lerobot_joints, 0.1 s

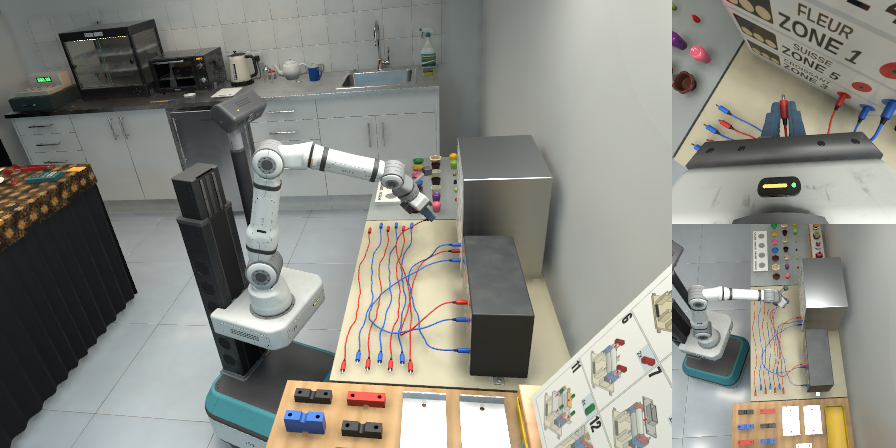R joints -23 8 101 24 43 -42, 555 278 124, 35 45 -82, 79 -62 0, 11. Torso joints 226. Base. Camera 998 -1059 909, -45 75 -49, 88 46 -11
{"j1.pos": -23.2, "j2.pos": 7.6, "j3.pos": 100.6, "j4.pos": 23.6, "j5.pos": 43.1, "j6.pos": -41.8, "grip.pos": 10, "t1.pos": 225.6, "forward.pos": 0.0, "left.pos": 0.0, "turn_left.pos": 0.0}

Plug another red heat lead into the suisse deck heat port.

{"j1.pos": -22.5, "j2.pos": 7.2, "j3.pos": 101.2, "j4.pos": 17.6, "j5.pos": 40.0, "j6.pos": -30.1, "grip.pos": 0, "t1.pos": 225.6, "forward.pos": 0.0, "left.pos": 0.0, "turn_left.pos": 0.0}
